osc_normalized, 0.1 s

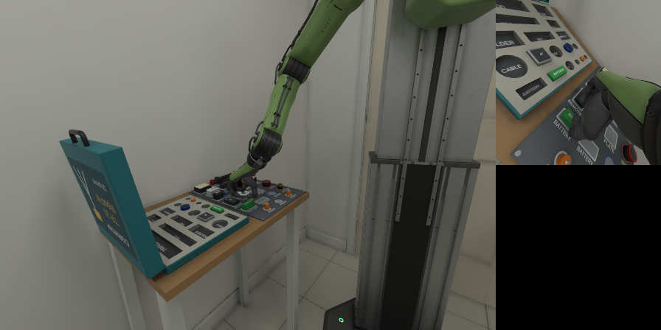R 94 -517 841, -14 4 -99, -4 -100 -3, 16, tips 17 25 107, 18 68 108, 7 43 74, -10 40 66. Base. Camera 729 -203 1159, -87 -40 -27, -40 91 -6

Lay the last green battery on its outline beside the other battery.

[0.025, -0.019, 0.008, 0.024, -0.002, 0.104, 0.67, 0.000, 0.000, 0.000, 0.000, 0.000, 0.000, 0.000, 0.000, 0.000, 0.000, 0.000, 0.000, 0.000, 0.000, 0.000]
